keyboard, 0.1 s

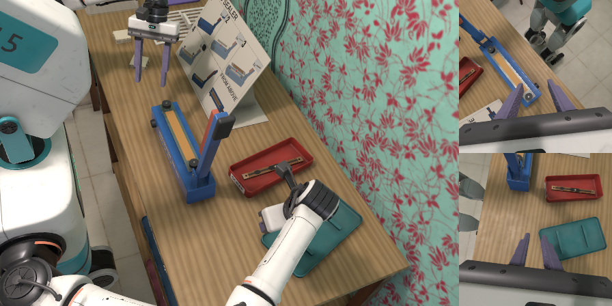R 184 864 517, -13 93 35, 93 0 36, 29. L -141 818 937, -6 93 -37, -99 0 16, 60. Base. Camera 1028, 8 76 64, 100 -10 0

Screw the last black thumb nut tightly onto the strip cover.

esc
